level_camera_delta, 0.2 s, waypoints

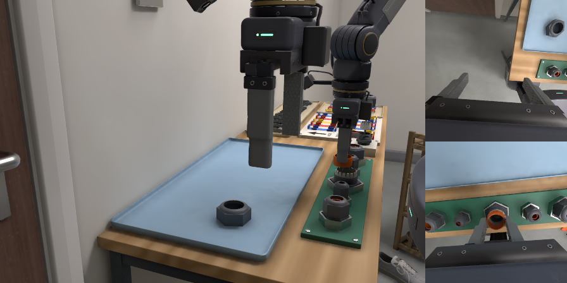R 271 257 781, 0 100 0, 41 0 91, 37. L 68 114 400, 0 100 0, 41 0 91, 110. Base. Camera 1164, 0 28 96, 100 1 0

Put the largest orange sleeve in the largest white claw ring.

R508507498500500501494 L500500500 B500500500
